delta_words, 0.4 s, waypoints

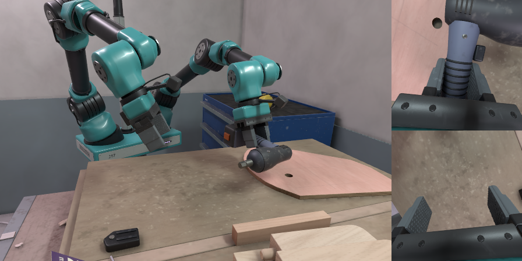R -86 201 590, 48 88 -1, -2 0 -100, 94. L 178 249 691, 22 93 -30, -87 4 -50, 37. Camera 345, 0 30 95, 100 -1 0

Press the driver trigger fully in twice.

R left 5 up 2 away 7 tipaway 0 L right 86 down 3 away 36 ccw 15 close 37
